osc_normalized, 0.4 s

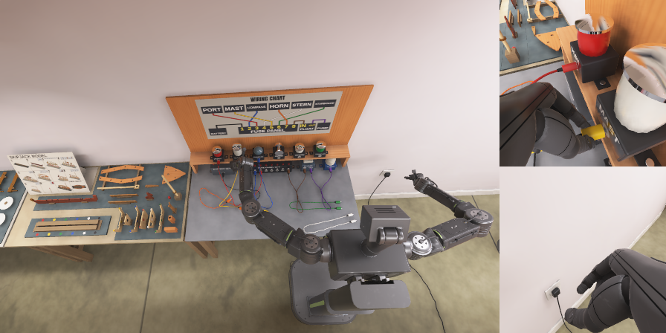R 538 -473 98, 49 32 -81, 37 -92 -14, 12, tips 13 22 105, 13 57 106, 5 36 62, -9 33 56, -18 33 50. L 653 539 161, 54 -21 -81, 2 -97 26, 1, tips 9 -31 105, 13 -50 107, 6 -38 53, -8 -36 47, -18 -35 43. Base. Camera -172 394 1538, 50 5 -87, -2 -100 -6

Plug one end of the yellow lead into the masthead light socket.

[0.000, 0.000, 0.000, 0.000, 0.000, 0.000, 0.71, 0.000, 0.000, 0.000, 0.000, 0.000, 0.000, 0.000, 0.000, 0.000, 0.000, 0.000, 0.000, 0.000, 0.000, 0.000, 0.008, -0.013, 0.001, 0.000, 0.000, 0.000, 1.00, 0.004, 0.005, 0.008, 0.000, 0.000, 0.000, 0.000, 0.000, 0.000, 0.000, 0.000, 0.000, -0.001, 0.000, -0.007, 0.000, 0.000, 0.000]
